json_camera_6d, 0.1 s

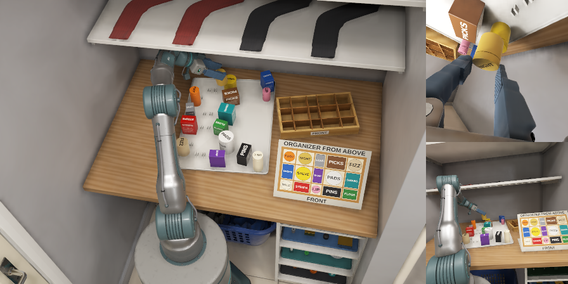R 22 -310 1988, 78 12 61, -35 -73 59, 48. Base. Camera 1526, -9 -60 -79
{"arm": {"position": [0.022, -0.310, 1.988], "rotation": [-0.514, 0.677, 0.527, -0.352, -0.726, 0.590], "gripper": 0.048}, "base": [0.000, 0.000, 0.000]}

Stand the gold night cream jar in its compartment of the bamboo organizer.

{"arm": {"position": [0.076, -0.296, 1.965], "rotation": [-0.500, 0.700, 0.510, -0.399, -0.709, 0.582], "gripper": 0.044}, "base": [0.000, 0.000, 0.000]}
